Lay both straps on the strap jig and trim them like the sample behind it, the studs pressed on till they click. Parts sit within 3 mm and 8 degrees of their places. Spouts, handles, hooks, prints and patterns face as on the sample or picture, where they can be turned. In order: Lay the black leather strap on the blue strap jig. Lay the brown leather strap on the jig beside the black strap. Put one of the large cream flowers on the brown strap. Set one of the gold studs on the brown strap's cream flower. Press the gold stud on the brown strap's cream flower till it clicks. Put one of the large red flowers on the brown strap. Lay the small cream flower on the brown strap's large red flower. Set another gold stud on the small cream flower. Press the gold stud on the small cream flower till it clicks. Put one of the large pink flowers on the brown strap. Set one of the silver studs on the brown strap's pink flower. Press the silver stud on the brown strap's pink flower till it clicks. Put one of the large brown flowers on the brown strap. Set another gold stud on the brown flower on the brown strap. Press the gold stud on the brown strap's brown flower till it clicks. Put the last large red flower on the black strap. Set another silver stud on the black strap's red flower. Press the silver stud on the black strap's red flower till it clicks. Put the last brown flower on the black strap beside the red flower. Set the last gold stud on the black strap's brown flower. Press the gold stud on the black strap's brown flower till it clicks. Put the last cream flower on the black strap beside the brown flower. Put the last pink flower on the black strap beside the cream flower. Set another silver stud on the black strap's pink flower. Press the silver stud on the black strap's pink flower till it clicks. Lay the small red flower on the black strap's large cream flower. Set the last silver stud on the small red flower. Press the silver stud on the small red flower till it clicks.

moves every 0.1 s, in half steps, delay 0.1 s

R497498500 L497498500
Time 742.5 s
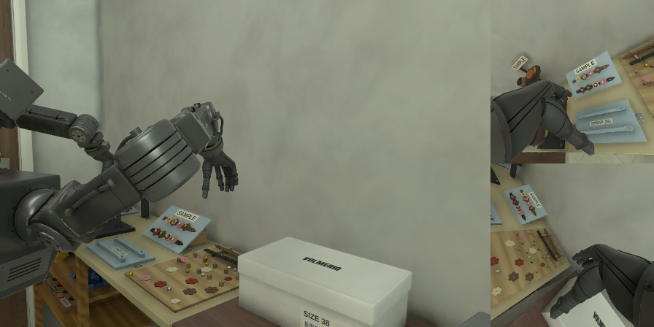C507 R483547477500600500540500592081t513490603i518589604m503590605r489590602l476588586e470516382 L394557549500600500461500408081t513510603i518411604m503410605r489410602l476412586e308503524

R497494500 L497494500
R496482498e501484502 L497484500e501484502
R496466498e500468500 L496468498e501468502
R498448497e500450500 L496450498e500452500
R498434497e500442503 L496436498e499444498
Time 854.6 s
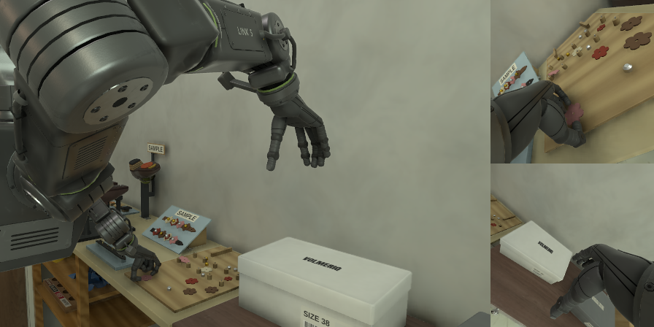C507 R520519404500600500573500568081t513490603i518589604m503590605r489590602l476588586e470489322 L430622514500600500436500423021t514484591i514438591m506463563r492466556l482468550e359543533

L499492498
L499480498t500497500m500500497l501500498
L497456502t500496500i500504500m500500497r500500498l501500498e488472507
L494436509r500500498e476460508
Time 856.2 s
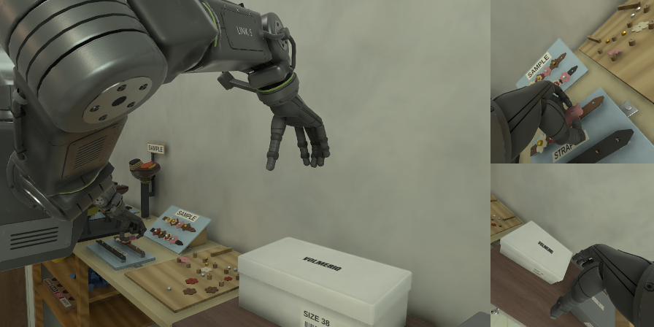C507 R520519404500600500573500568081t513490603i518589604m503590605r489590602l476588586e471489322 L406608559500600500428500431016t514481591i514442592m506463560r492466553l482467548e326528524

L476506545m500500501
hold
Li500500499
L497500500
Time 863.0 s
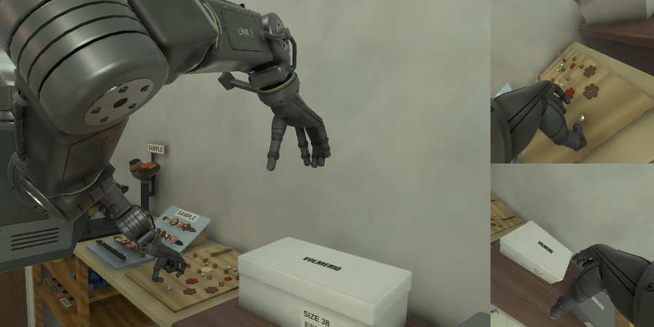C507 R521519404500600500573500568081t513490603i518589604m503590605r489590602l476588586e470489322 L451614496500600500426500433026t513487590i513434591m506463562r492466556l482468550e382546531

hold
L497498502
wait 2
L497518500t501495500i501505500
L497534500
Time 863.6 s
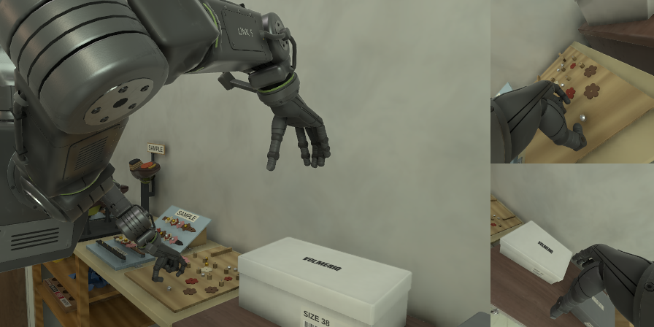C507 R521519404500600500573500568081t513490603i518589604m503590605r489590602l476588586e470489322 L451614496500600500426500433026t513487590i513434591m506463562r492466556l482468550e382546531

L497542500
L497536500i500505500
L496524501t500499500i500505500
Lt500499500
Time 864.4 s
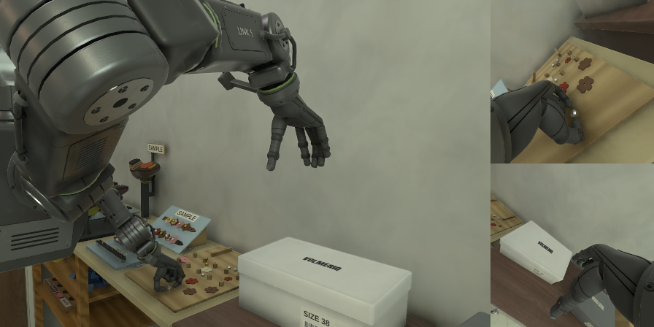C507 R521519404500600500573500568081t513490603i518589604m503590605r489590602l476588586e470489322 L451621496500600500426500433014t514480590i514444591m506463562r492466556l482468550e382550530

Lt500497500i500505500
Lt500496501i500504501
Li501505500
Lt501496500i501505500
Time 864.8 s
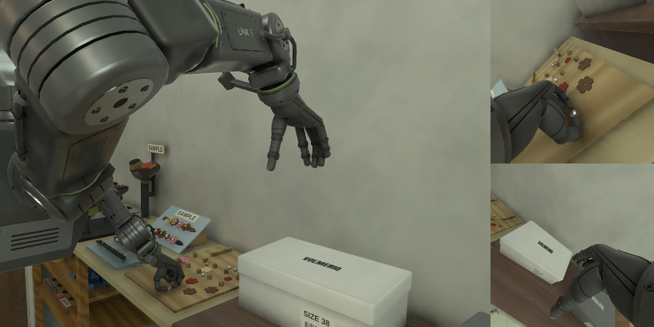C507 R521519404500600500573500568081t513490603i518589604m503590605r489590602l476588586e470489322 L451621496500600500426500433008t514476591i515448592m506463562r491466556l482468550e382550530

Li501505500
Lt500497500i500505500
Lt500501499i500501499
Lt500499498i500503497m500500499r500500499
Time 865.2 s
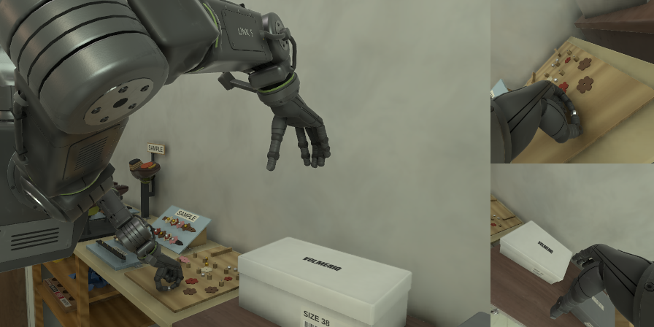C507 R521519404500600500573500568081t513490603i518589604m503590605r489590602l476588586e470489322 L451621496500600500426500433003t515473591i516452593m506463562r491466556l482468550e382550530

Lt500496497i501505496m500500497r500500497l501500498
Lt500494497
L498490501t501493498i501506498m500500497
L498472501m500500497r500500498l501500498e502482506
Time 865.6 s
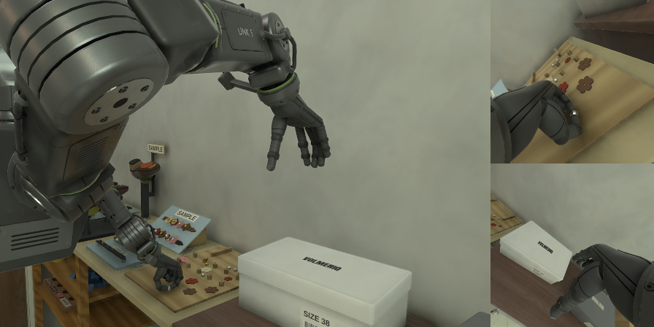C507 R521519404500600500573500568081t513490603i518589604m503590605r489590602l476588586e470489322 L451621496500600500426500433003t514473590i516453591m506463560r491466553l482468548e382550530

L493446508i501507497r500500498e492464513
L484420522m500500497r500500498l501500498e474444522
L465418548r500500498l500500498e451420528
L447438576e417422529
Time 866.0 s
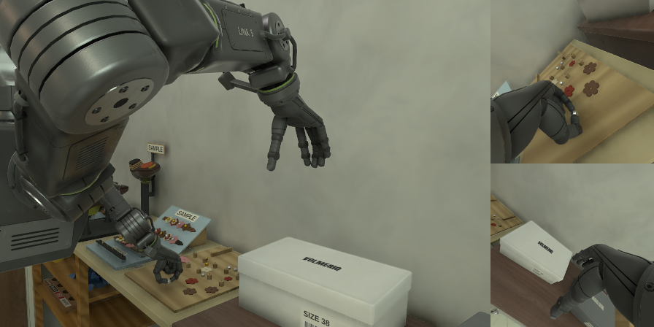C507 R521519404500600500573500568081t513490603i518589604m503590605r489590602l476588586e470489322 L450615497500600500426500433002t515473590i515453592m506463557r491466551l483468546e380545531

L430466598m500500498r500500498l500500498
L421484609
L418494615
L417498617m500499498r500499498l500499499
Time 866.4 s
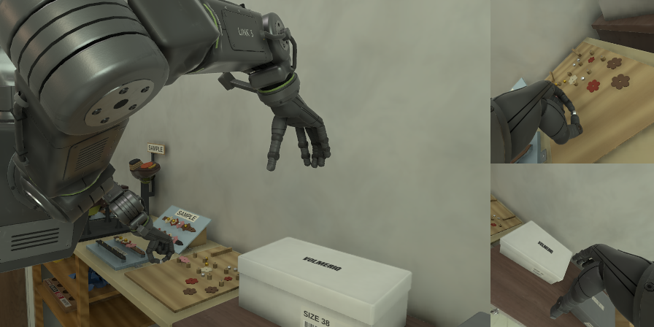C507 R521519404500600500573500568081t513490603i518589604m503590605r489590602l476588586e470489322 L441607511500600500426500433002t515473590i515454592m506463554r492466549l482467544e365535535

L417500617
L417500617
L417498617
L417498617
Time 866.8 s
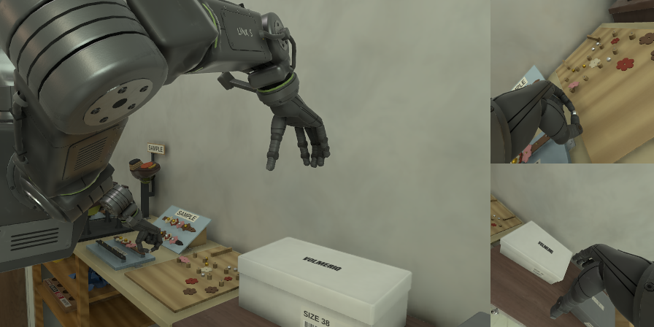C507 R520519404500600500573500568081t513490603i518589604m503590605r489590602l476588586e470489322 L428607530500600500426500433003t515473590i515454592m506462552r492466548l482467543e344531532

L419498616
L419500616
L421504615
L423510611
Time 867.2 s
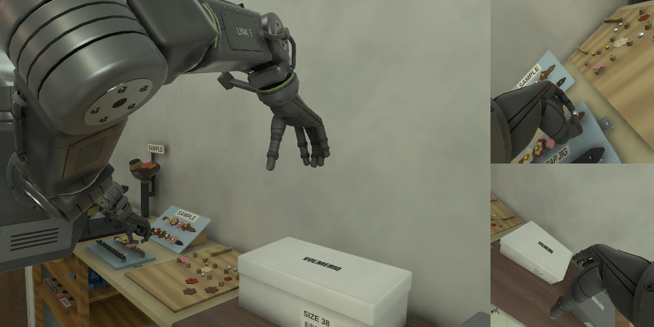C507 R520519404500600500573500568081t513490603i518589604m503590605r489590602l476588586e471489322 L415607549500600500426500433003t515473590i515454592m506462552r492466548l482467543e330529527

L432516597e482492493
L448520575
L464518549
hold
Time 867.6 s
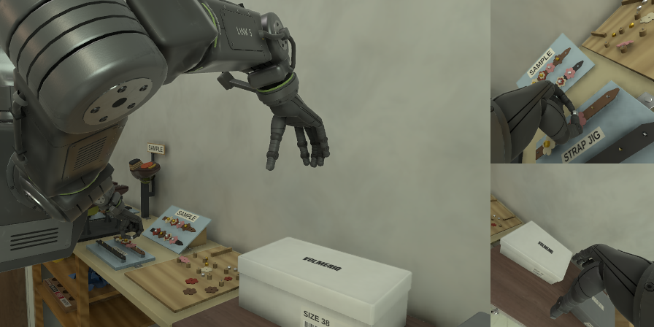C507 R520519404500600500573500568081t513490603i518589604m503590605r489590602l476588586e471489322 L405609564500600499426500433003t515473590i515454592m506462552r492466548l482467543e327528525

hold
hold
hold
hold
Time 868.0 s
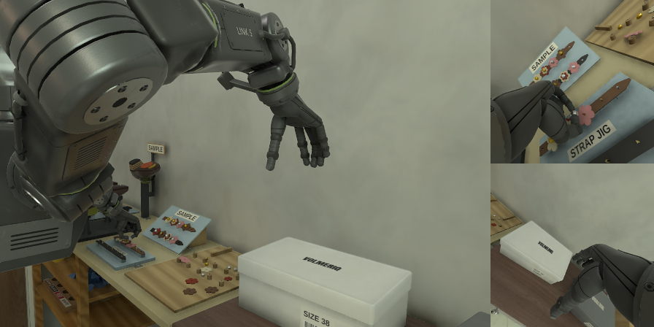C507 R520519404500600500573500568081t513490603i518589604m503590605r489590602l476588586e471489322 L402611569500600500426500433003t515473590i515454592m506462552r492466548l482467543e327528525

hold
hold
L500498497
L502498496
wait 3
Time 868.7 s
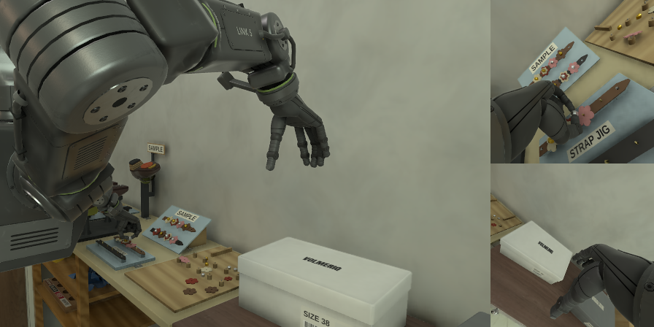C507 R520519404500600500573500568081t513490603i518589604m503590605r489590602l476588586e471489322 L402611569500600500426500433003t515473590i515454592m506462552r492466548l482466543e327528525

hold
L502508496504500499500
L505514494508500497500
L507518492508500497500
L505518494
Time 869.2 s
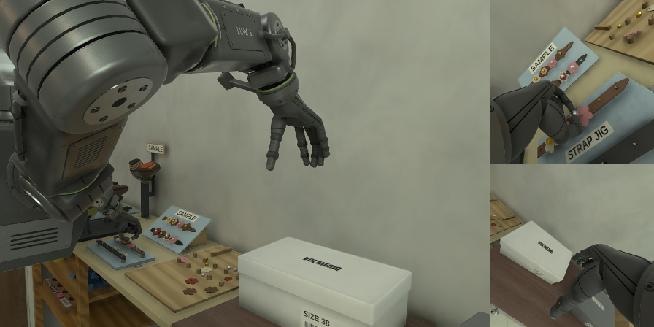C507 R520519404500600500573500568081t513490603i518589604m503590605r489590602l476588586e471489322 L402612568501600502426502433003t515473590i515454592m506462552r492466548l482466543e327528525

L502516496503500498500
L500514497
hold
hold
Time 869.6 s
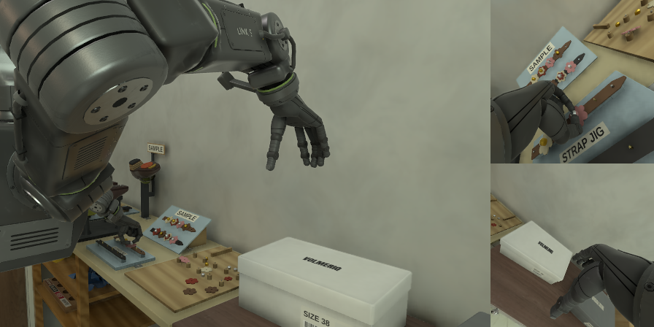C507 R520519404500600500573500568081t513490603i518589604m503590605r489590602l476588586e471489322 L403615568502600504426504433003t515473590i515454592m506462552r492466548l482467543e328529526

hold
hold
Lt500497499i501504498r500499500l500499500
Lt499500500i500501500r500500499l500500501
Lt500501500i500499500r500501500l500501500
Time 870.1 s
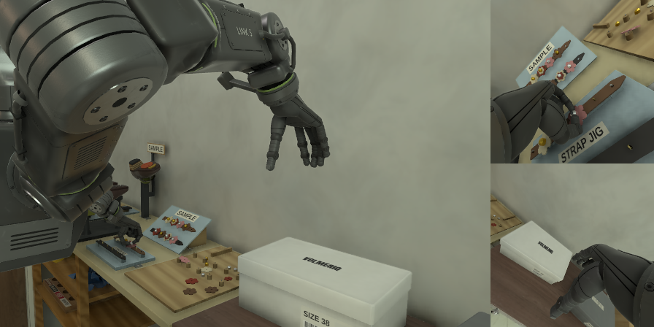C507 R520519404500600500573500568081t513490603i518589604m503590605r489590602l476588586e471489322 L403615568502600504426504433003t515473590i516453592m506462552r492465548l482466543e329530526

Lt500502500i499498500r500501500l500501500
Li500498500
hold
L497494500498500501500i500499500
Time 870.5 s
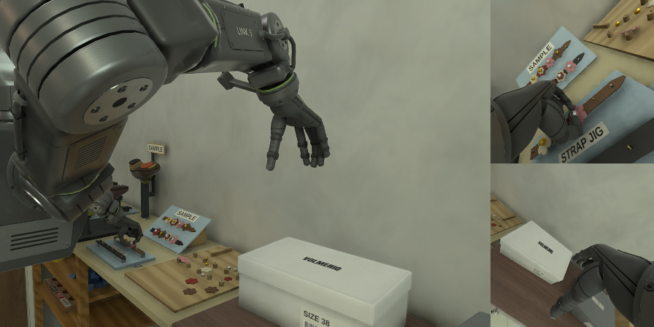C507 R520519404500600500573500568081t513490603i518589604m503590605r489590602l476588586e471489322 L403615568502600504426504433006t514475590i515451592m506462552r492466548l481467543e329530526

L497486500494500502500t500499500i499497500m500501504r500500503l501500501
L497482500492500503500t500497500m500501505r500501503l500500503
L499486498492500503500i500498500m499500506r500500506l501500504
Lm499500505r500500504
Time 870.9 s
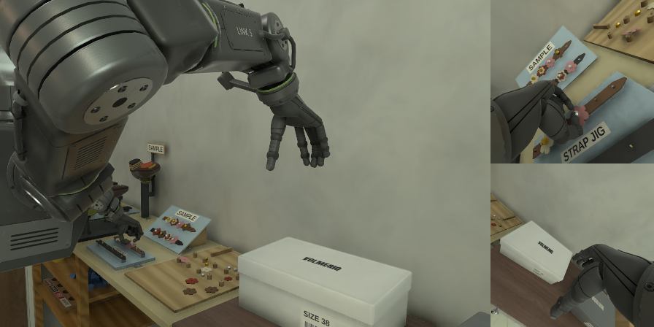C507 R520519404500600500573500568081t513490603i518589604m503590605r489590602l476588586e471489322 L403614568501600501426501433006t514474590i515449592m506463556r492467550l482467545e328529526

Lm500500505
Lm500501503r500500502l500500501
Lm500500502l500500501
Lt500498500i500503500m500500501r500500502l500500502
Lt500496500i500506500l500500502
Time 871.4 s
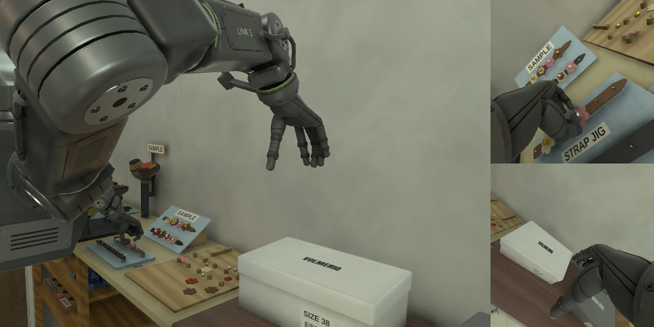C507 R520519404500600500573500568081t513490603i518589604m503590605r489590602l476588586e471489322 L403613568500600500426500433004t514472590i515448592m505463561r492467554l482467548e328529526

Lt500496500
Lt500496500i501506499
Lt500497500i501505499
Lt500497500
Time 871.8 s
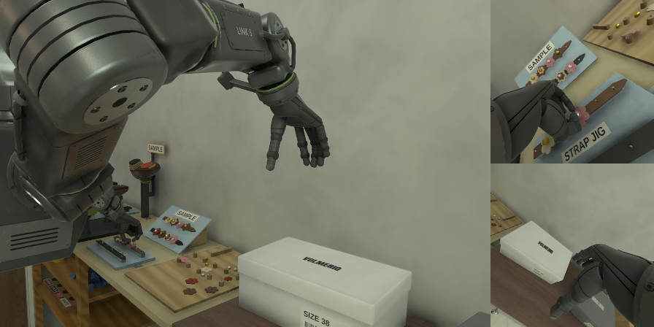C507 R520519404500600500573500568081t513490603i518589604m503590605r489590602l476588586e471489322 L403613568500600500426500433000t515469590i515453592m505463562r492467556l482467550e328529526

Lt500497500
L499508498t500496500
L497516500t501496497i501505497r500500499
L497528500t501498498i501504498m500500497r500500498l500500498
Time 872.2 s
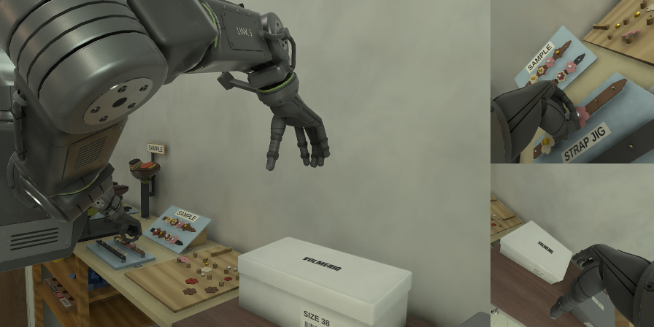C507 R520519404500600500573500568081t513490603i518589604m503590605r489590602l476588586e471489322 L403613568500600500426500433000t514466591i516457592m505463562r492467556l482467550e329529526

L496536501t502492495i502510494r500500497
L494536502t503485491i503515490l501500498
L493532500t503481489i503517488m500500497r500500498l501499498
Lt503483492i503515491r500500498
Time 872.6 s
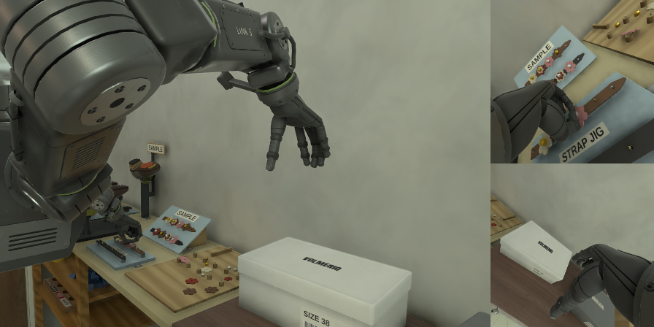C507 R520519403500600500573500568081t513490603i518589604m503590605r489590602l476588586e471489322 L403615568501600500426501433000t514467588i516457589m505463559r492467553l482467548e330529527

L494530502m500500497r500500498l500500498
Li503515491m500500497r500500498l500500498
Lt503482492i503516491r500500498
Lt504482491m500500498r500500498l500500498
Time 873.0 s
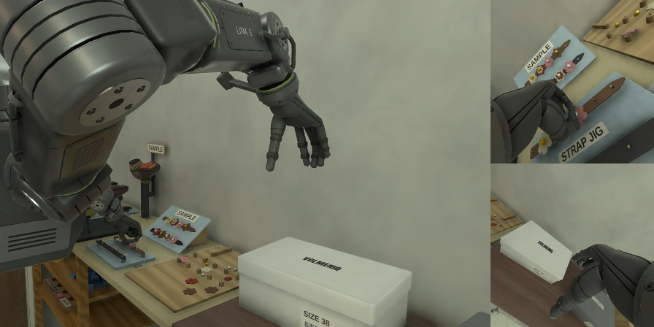C507 R520519403500600500573500568081t513490603i518589604m503590605r489590602l476588586e471489322 L403615567501600500426501433000t514466587i517458588m506463556r492467551l482467546e330529527

Lm500499498r500499498l500499498
Lt501500503i500500503m500500508r500500506l500501505
hold
hold
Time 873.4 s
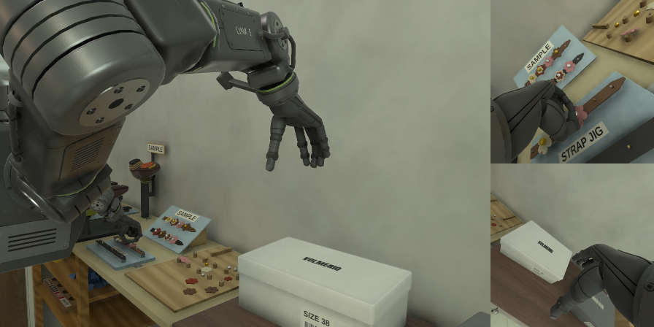C507 R520519403500600500573500568081t513490603i518589604m503590605r489590602l476588586e471489322 L403615567501600500426501433000t514466587i517458588m506463558r492467552l482467546e330529527

Li499500503
hold
Lt501503503i499498503
Lt501498500i500503500m500500499r500499499l500500499
Lt503491497i502509497m500500497r500500498l500500498
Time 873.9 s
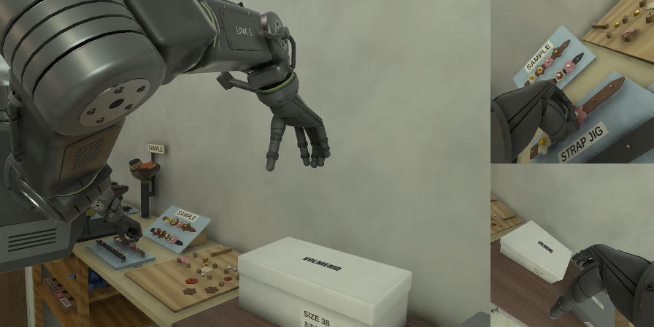C507 R520519403500600500573500568081t513490603i518589604m503590605r489590602l476588586e471489322 L403615567501600500426501433000t514467586i517457588m506463563r492467556l482467550e330529527

Lt503486494i502513494r500500497l501500498
L494524502
L497508500t502492499i501506499r500500499
L499488498t499507505i498490504m500500501r500500501l500500501
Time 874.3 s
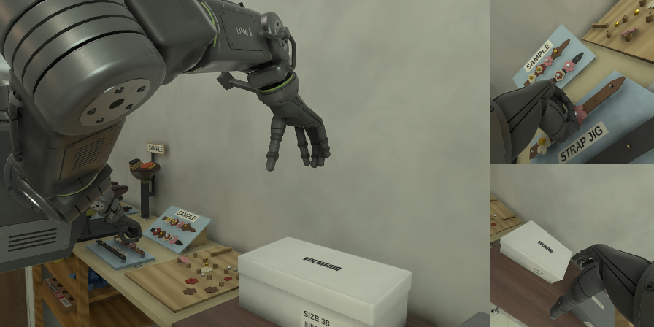C507 R520519403500600500573500568081t513490603i518589604m503590605r489590602l476588586e471489322 L403615567500600500426500433000t514467586i517457587m506463560r492466553l483467548e330529527

L500468497t499519505i497477505m500500502r500500502
L504452495t499522504i497478504
L524450468502498499500i498483501l500500501
L550460436502496499500t500508499m500500501r499500501l500500501
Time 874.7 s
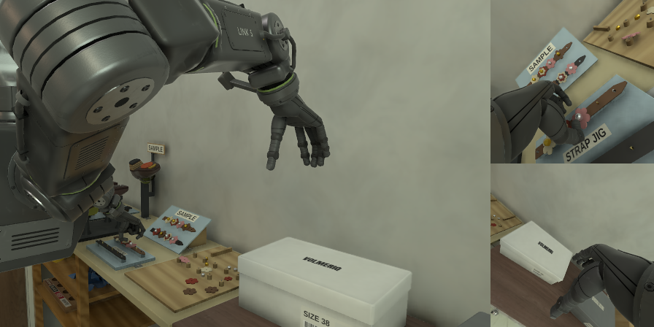C507 R520519405500600500573500568081t513490603i518589604m503590605r489590602l476588586e471489322 L404611567500600500426500433021t513484591i514437592m506463561r492467555l482467549e328529526

L573478410502494499500l500500501e530496518
L587490395500494500500
L595496389500494500500
L595498386500492500500
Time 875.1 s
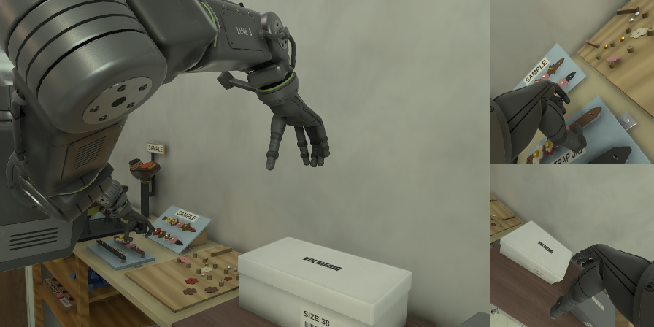C507 R520519404500600500573500568081t513490603i518589604m503590605r489590602l476588586e471489322 L415607553500600500428500431028t513488590i513432591m506463562r491467555l482467550e331528527

L595498386500492500500e595514535
L594498384499492498500e610518531
L594500384499494498500e622516528
L595500383499494498500
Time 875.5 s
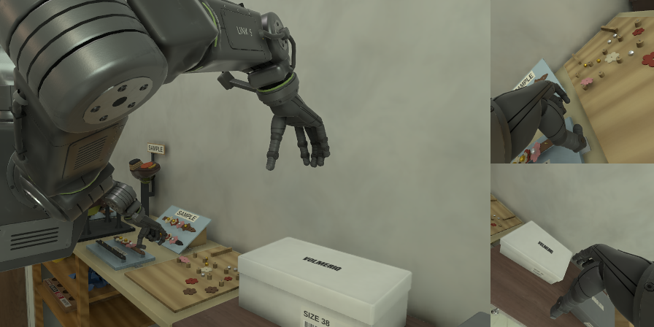C507 R520519404500600500573500568081t513490603i518589604m503590605r489590602l476588586e470489322 L431607535500600500431500427028t513488590i513432591m506463562r491467555l482467550e345530533

L595500386500492500500
L595500386500492500500
L594502384500492500500e657520487
L594506384500492500500e667502474
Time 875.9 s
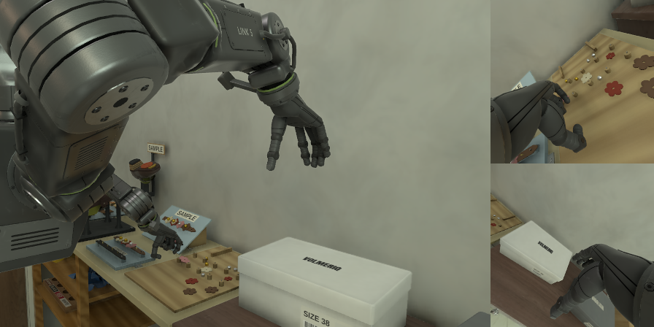C507 R520519404500600500573500568081t513490603i518589604m503590605r489590602l476588586e470489322 L446607517500600500434500424028t513488590i513432591m506463562r491467555l482467550e367534535

L590518390e675482459
L583530397500494500500e669478443
L565538420502494499500e638480444
L545538443e596496452
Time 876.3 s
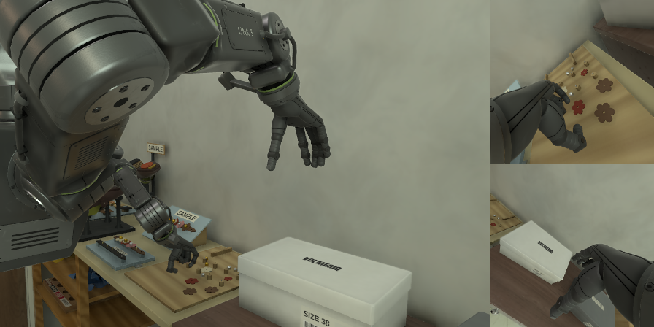C507 R521519404500600500573500568081t513490603i518589604m503590605r489590602l476588586e470489322 L461610499499600500437500422028t513488590i513432591m506463562r491467555l482467550e394533530

L524528468e553502471
L509516486499498498500
hold
hold
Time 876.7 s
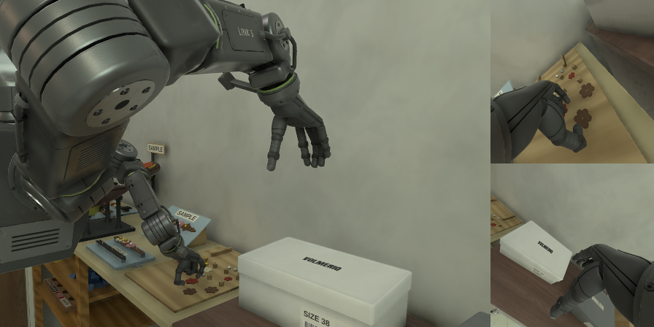C507 R521519404500600500573500568081t513490603i518589604m503590605r489590602l476588586e470489322 L466615494500600500439500421028t513488590i513432591m506463562r491467555l482467550e407533524

hold
hold
hold
L496498501
L495498504
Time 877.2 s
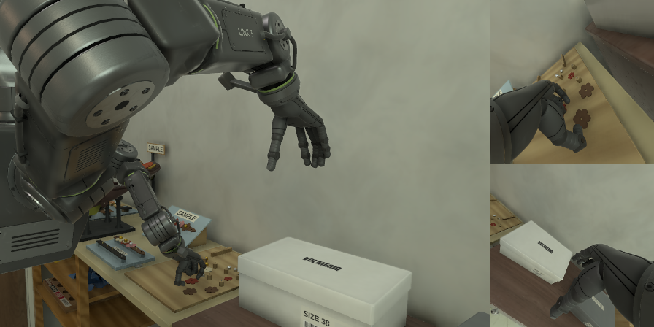C507 R521519404500600500573500568081t513490603i518589604m503590605r489590602l476588586e470489322 L466615494500600500439500421028t513488590i513432591m506463562r491467555l482467550e407533523

hold
hold
hold
L497518500
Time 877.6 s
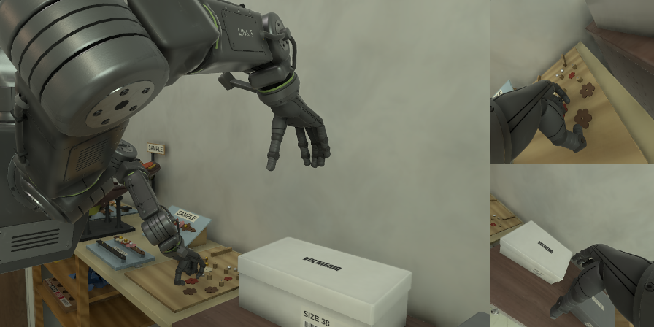C507 R521519404500600500573500568081t513490603i518589604m503590605r489590602l476588586e470489322 L466615494500600500439500421028t513488590i513432591m506463562r491467555l482467550e406533524

L497534500
L497542500
L497538500
L497524500
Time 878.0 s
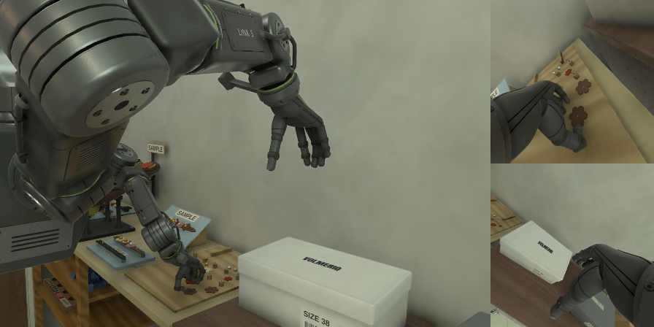C507 R521519404500600500573500568081t513490603i518589604m503590605r489590602l476588586e470489322 L466620494500600500439500421028t513488590i513432591m506463562r491467555l482467550e407536523

L497512500
hold
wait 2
Lt500496500i500505500
Lt501496500
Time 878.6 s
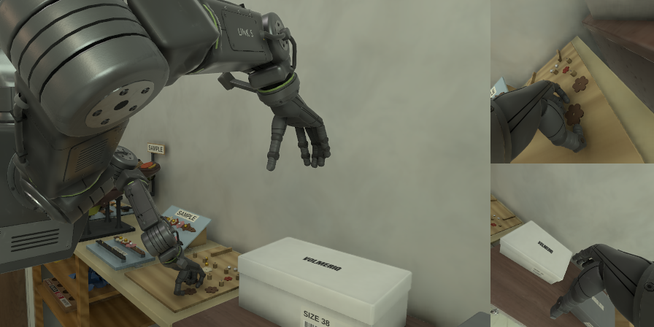C507 R521519404500600500573500568081t513490603i518589604m503590605r489590602l476588586e470489322 L466622494500600500439500421028t513488590i513432591m506463562r491467555l482467550e407538523

hold
Lt501497500i501505500
hold
hold
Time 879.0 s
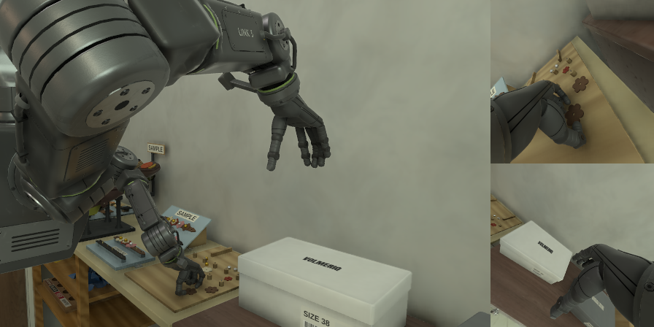C507 R521519404500600500573500568081t513490603i518589604m503590605r489590602l476588586e470489322 L466622494500600500439500421022t514484590i513436591m506463562r491467555l482467550e407538523

Lt500499500
Lt500502500i500501500
Lt500499500i500503500m500500499r500500499l500500499
Lt500497499i501506499m500500497r500500497l501500498
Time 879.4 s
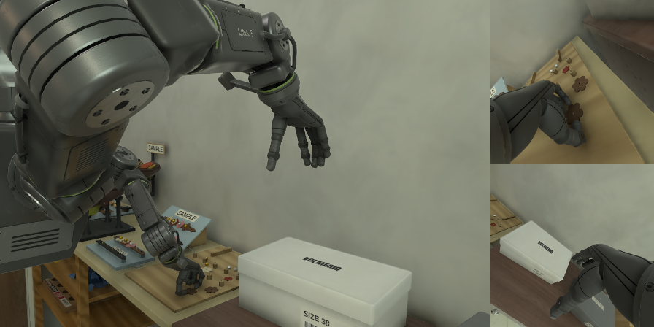C507 R521519404500600500573500568081t513490603i518589604m503590605r489590602l476588586e470489322 L466622494500600500439500421020t514483590i514438591m506463562r491467555l482467550e407538523

hold
Lt500496499m500500497l501500498
L497496500m500500497r500500498l500500498
L498490501i500503500r500500498
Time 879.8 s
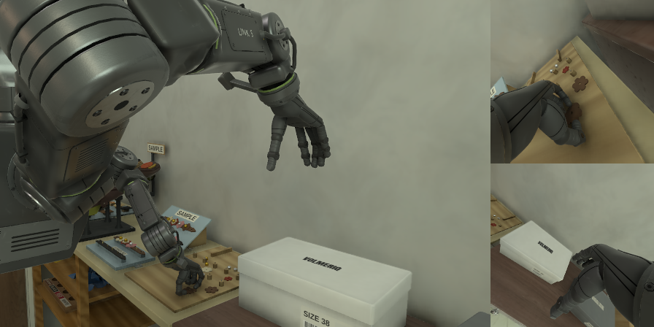C507 R521519404500600500573500568081t513490603i518589604m503590605r489590602l476588586e470489322 L466622494500600500439500421017t514482590i515442591m506463559r491467553l483467547e407538523

L497474502t500498500m500500497r500500498l500499498
L497454502m500500499r500499499e496466508
L487436512i500501500l500499500e483452517
L471422531500502500500t500501500m500500502r500499501l500500501e461438528
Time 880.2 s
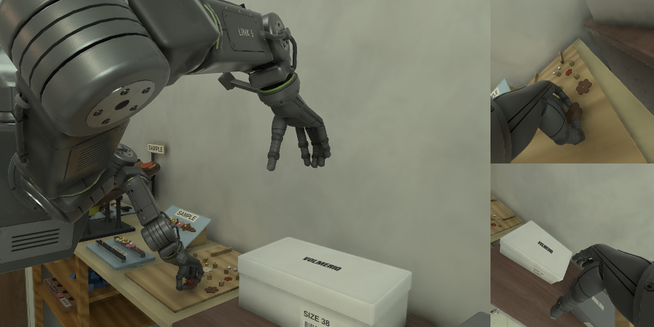C507 R521519404500600500573500568081t513490603i518589604m503590605r489590602l476588586e470489322 L466618494500600500439500421015t514480590i514443591m506463556r492466551l482466545e406536523

L450430557500504500500m500500503l500500502e426440544
L430450581500506500500r500500502e402446549
L415476594500508500500i500501500m500500502r500500502l501500502
L411490602500508500500m500500502
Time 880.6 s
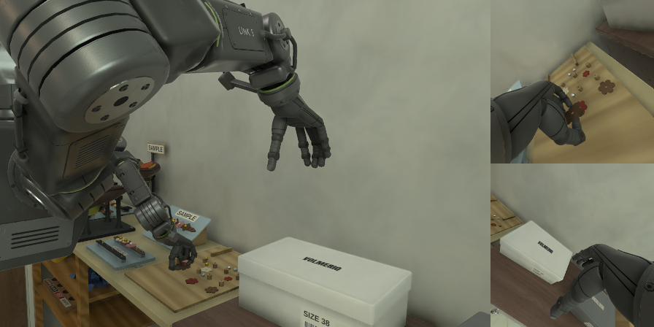C507 R521519404500600500573500568081t513490603i518589604m503590605r489590602l476588586e470489322 L459608502500600500438500422016t514482590i514443591m506463559r492466552l482466547e397527529

L410496603500508500500i500500499
Re501498502 L410498603500508500500r500500501e343508523
L407498603501508502500e331526509
L406500606501508502500i500501500l500501501e336528496
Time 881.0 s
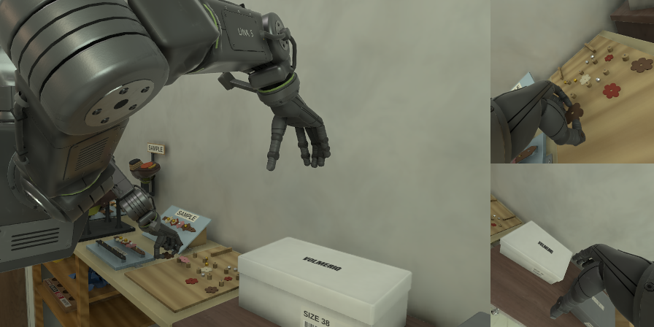C507 R521519404500600500573500568081t513490603i518589604m503590605r489590602l476588586e470489322 L444607520500600500434500425017t514482590i514442591m506463561r492466554l482467548e374524535

L407500607501508502500m500500501
L407500607500506500500
L408500604500506500500i500501500
L408500604502506499500
